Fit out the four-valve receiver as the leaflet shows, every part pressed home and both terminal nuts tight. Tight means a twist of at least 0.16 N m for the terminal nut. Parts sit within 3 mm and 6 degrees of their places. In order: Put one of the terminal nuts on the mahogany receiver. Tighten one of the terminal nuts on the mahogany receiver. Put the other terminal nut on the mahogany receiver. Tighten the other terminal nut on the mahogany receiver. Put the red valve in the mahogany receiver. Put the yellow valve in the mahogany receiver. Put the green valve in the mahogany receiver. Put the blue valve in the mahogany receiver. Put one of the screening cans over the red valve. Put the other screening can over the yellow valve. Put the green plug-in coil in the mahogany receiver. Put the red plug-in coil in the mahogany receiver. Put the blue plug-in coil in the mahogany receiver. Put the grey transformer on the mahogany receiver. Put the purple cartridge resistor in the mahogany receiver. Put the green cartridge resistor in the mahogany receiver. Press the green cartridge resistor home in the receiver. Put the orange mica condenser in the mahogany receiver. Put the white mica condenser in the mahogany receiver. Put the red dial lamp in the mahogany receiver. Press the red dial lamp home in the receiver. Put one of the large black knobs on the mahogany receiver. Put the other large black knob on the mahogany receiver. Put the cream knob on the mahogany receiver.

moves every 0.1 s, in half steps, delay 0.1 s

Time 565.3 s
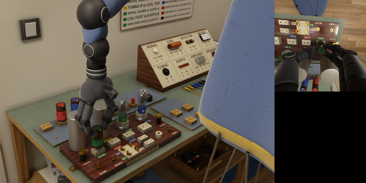C526 R472637459500600497427498432026t500476676i515525678m485523678e522504543

R500508497
R500506497
hold
hold
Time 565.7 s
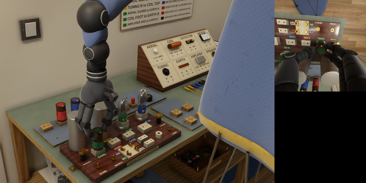C526 R472639460500600497427498432026t500475676i515525678m485523678e522505543

hold
R500500497
R500504497
R500508497
R500512497t500526489i500477491m500478492
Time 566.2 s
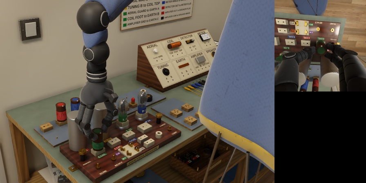C526 R472640459500600497427498432026t500475676i515525677m485523677e522506543

R500516497t500529487i500474490m500476491
R500520497t500533483i500473489m500473489
R500524497t500535482i500471489m500472488
R498498499
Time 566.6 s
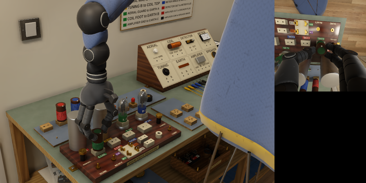C526 R472641459500600497427498432025t500476675i515525677m485523677e522506543

R500496497
hold
hold
hold
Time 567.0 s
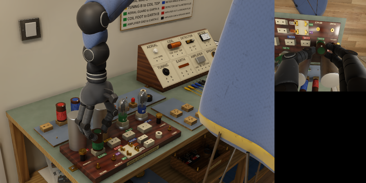C526 R472640459500600497427498432025t500476675i515525677m485523677e522507544

hold
R500496497t500532485i500474490m500474490
R500494497t500527489i500478492m500479492
Rt500528488i500477492m500477492
Rt500532485i500474490m500475490
Rt500535482i500471488m500472488
hold
Rt500527488i500478492m500478492
R501498498t500510497i500492498m500492498
Rt500499500i500501500m500501500
R500500497t500498500i500502500m500502500
R500500497t500497500i500503500m500503500
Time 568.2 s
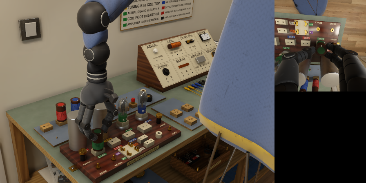C526 R472640459500600497427498432028t500474676i515526678m485524678e522506544

hold
hold
R500478497t500499500i500501500m500502500
R497454500t500498500i500501500m500504500
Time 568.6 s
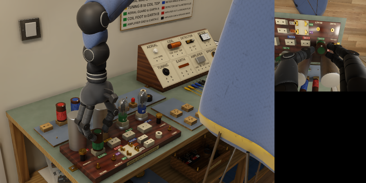C526 R472640459500600497427498432034t500471676i515529678m485527678e522507543

R491430511t500497501i500501500e514450512
R482416521i500501500e517438511
R462420542i500501500e519440511
R444440560t500499500e519456511
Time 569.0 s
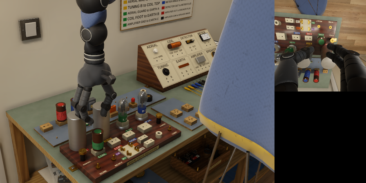C526 R469624463500600498427498432039t500469676i515530678m485531678e524496545

R431466576e517476511
R426488584e509492508
R425510586503500500500e498502499
R425520583
